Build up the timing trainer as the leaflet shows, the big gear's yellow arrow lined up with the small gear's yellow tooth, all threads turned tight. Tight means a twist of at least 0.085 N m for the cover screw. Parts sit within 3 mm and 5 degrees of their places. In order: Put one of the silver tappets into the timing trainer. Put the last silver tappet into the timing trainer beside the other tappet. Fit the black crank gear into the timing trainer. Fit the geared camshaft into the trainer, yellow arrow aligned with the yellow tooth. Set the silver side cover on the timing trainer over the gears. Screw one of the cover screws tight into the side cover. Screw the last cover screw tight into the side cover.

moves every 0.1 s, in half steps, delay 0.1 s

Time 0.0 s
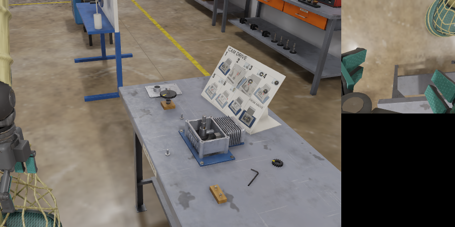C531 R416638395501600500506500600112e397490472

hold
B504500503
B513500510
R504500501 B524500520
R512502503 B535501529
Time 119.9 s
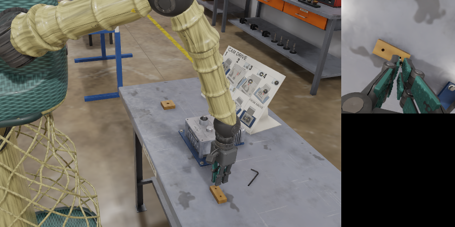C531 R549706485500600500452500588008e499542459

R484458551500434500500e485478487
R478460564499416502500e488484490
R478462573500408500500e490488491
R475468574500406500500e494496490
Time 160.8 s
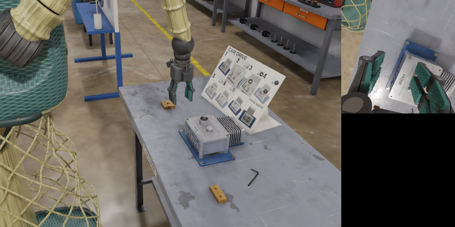C531 R515670566501600501592499540060e477502533

hold
hold
hold
hold
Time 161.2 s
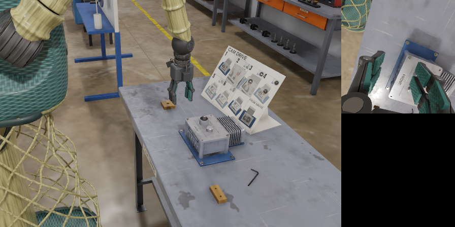C531 R515670566501600501592499540060e477502533

hold
hold
hold
hold
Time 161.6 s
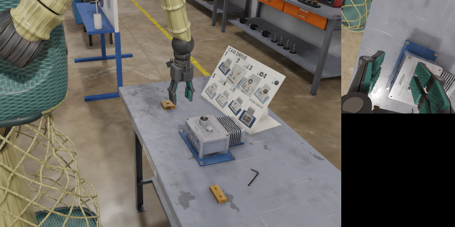C531 R515670566501600501592499540060e477502533

done
